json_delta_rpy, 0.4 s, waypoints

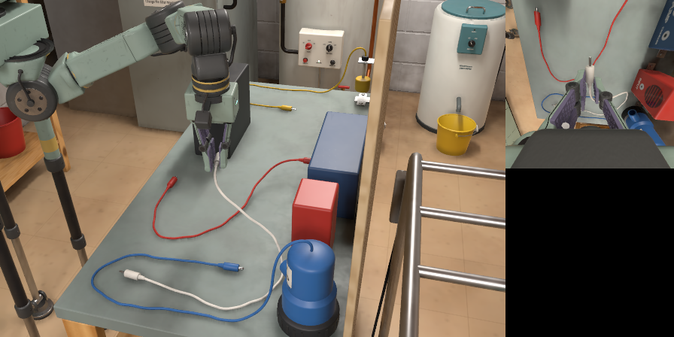R 731 -166 155, -1 4 -100, 99 13 -1, 12. Base. Camera 1033 -943 694, -24 79 -56, 96 27 -2

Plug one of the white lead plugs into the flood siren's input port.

{"arm": {"position": {"x": 40.0, "y": -13.2, "z": -7.7}, "rotation": {"roll": 0.0, "pitch": -0.7, "yaw": -26.6}, "grip": 0.00}, "base": {"forward": -0.1, "left": 0.0, "turn_left": 0.0}}
